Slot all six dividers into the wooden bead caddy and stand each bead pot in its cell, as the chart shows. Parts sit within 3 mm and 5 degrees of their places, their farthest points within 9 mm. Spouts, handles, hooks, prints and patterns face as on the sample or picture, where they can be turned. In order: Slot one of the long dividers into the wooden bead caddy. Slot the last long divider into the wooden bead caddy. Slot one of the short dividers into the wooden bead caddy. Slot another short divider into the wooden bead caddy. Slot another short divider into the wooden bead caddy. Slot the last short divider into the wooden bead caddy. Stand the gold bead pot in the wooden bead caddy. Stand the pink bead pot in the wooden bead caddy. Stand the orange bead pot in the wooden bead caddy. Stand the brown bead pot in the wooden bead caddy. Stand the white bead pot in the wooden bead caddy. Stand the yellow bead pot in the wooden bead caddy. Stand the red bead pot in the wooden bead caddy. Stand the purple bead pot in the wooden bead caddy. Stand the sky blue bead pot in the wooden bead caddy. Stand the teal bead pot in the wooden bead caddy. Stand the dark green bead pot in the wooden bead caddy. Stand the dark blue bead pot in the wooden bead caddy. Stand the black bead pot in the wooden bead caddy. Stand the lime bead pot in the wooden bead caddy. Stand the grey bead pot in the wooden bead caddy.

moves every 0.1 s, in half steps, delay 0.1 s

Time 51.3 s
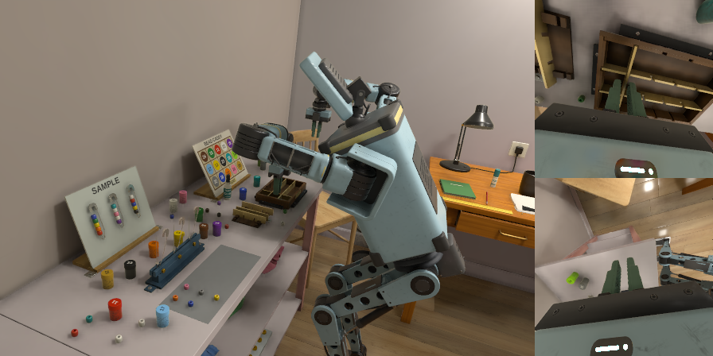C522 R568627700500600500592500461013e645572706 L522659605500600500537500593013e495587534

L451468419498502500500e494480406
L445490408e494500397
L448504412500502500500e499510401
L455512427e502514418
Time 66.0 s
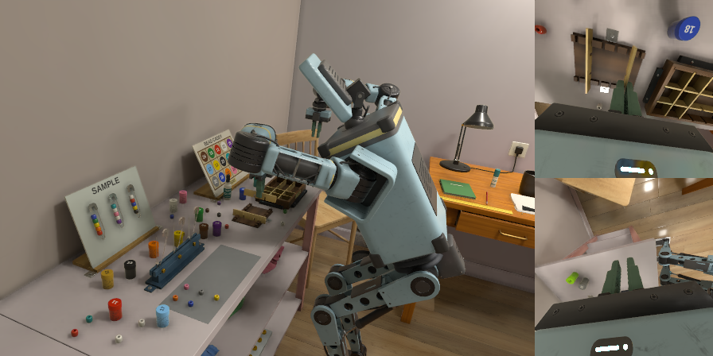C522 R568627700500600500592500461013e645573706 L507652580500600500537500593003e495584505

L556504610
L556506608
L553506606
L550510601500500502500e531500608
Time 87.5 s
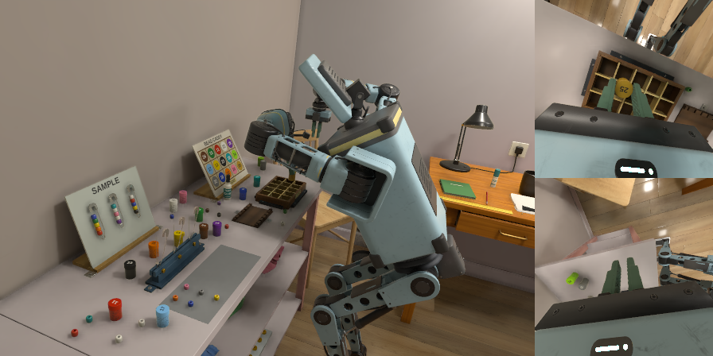C522 R568627700500600500592500461013e645573706 L541646630530595492476500403028e503592557

L530516533502506500500
L515512518
L505506507
L500502502
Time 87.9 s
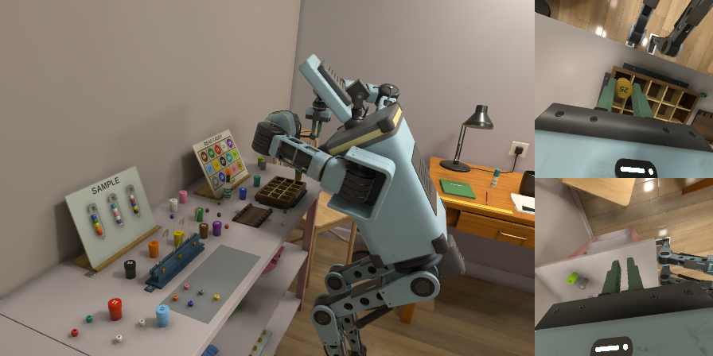C522 R568627700500600500592500461013e645573706 L547649636530595491471500404028e509594566

hold
hold
Re500492502 L504510497
L505522495
L504534497
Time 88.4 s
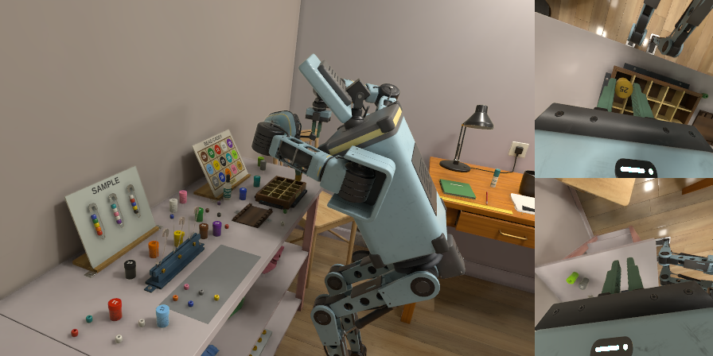C522 R568627700500600500592500461013e645573706 L547650636530595491472500404028e509594567

L502540500
L500532500
L500524500
L500514500
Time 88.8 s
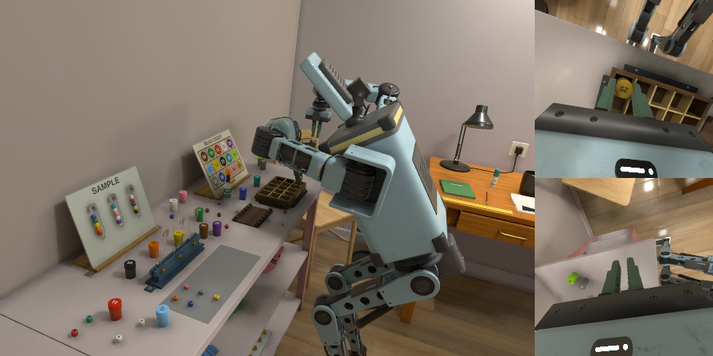C522 R568627700500600500592500461013e645572706 L547657636530595491472500404028e509598567

L500510500500500500514
L500504500
hold
hold
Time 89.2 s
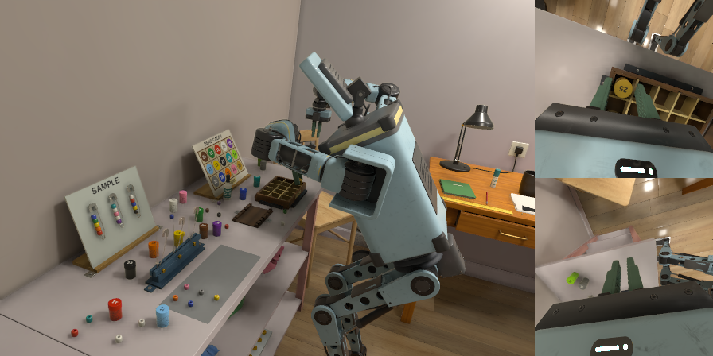C522 R568627700500600500592500461013e645572706 L547659636530595491472500404042e509599567

hold
hold
L500484500
L495464497
L475450484500500502500
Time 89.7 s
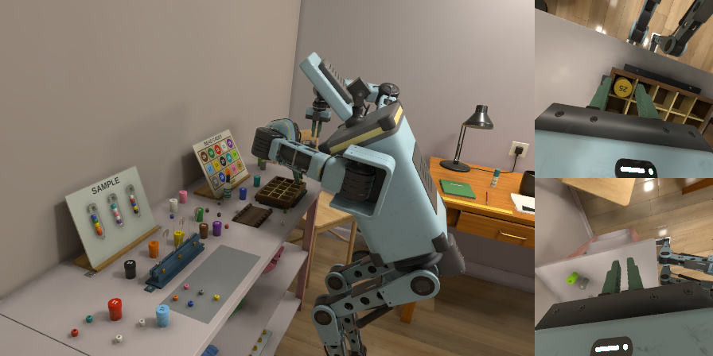C522 R568627700500600500592500461013e645572706 L547657636530595491471500404042e509598567

L451448466501500504500
L426460446503498506500
L411476432503498506500e457478416
L402490426501498506500e461482416
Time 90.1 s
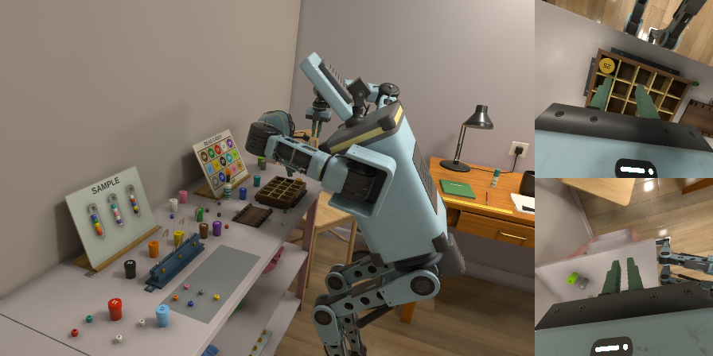C522 R568627700500600500592500461013e645572706 L536648627527596493472501404042e504593558

L402498426501498508500
L402500426501496508500
L402502426501496508500
L400502426502498510500
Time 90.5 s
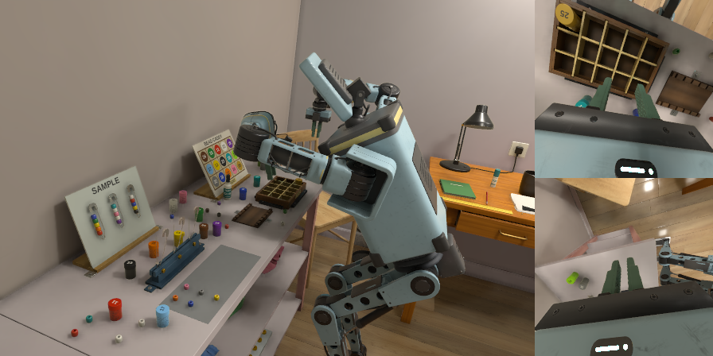C522 R568627700500600500592500461013e645573706 L514647611522597495475501403042e496590539

L402502426502498510500e488494419
L402502426500496510500
L400502426500496510500
L400504426502498510500
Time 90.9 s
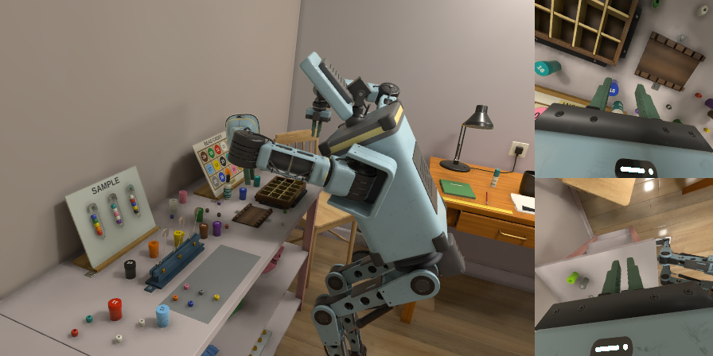C522 R568627700500600500592500461013e645572706 L493647595515599497477500403042e493590522

L398502429502498510500
L397502435502496510500
L393502444502496510500e503502469
L386502461502498510500e500500498
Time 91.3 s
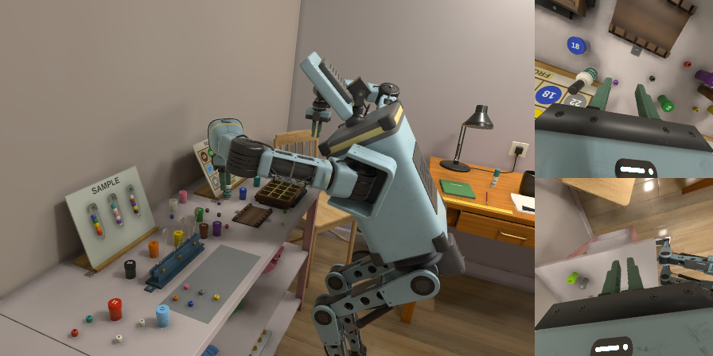C522 R568627700500600500592500461013e645572706 L471648580508600499479501402042e492592509

L381502482502498510500
L390502511501498508500
L400506534499498506500
L416508541499498506500
